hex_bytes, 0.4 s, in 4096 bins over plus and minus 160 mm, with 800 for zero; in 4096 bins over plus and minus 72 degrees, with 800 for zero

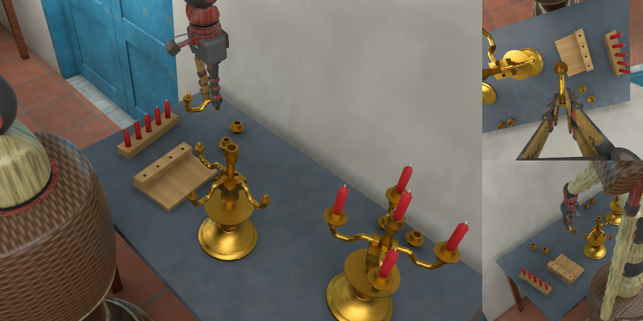R -39 643 886, 9 99 6, -52 0 85, 11. Base. Camera 1700, 3 70 72, 100 -4 0

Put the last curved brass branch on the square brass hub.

7F864598E85D818B73FF5800800800
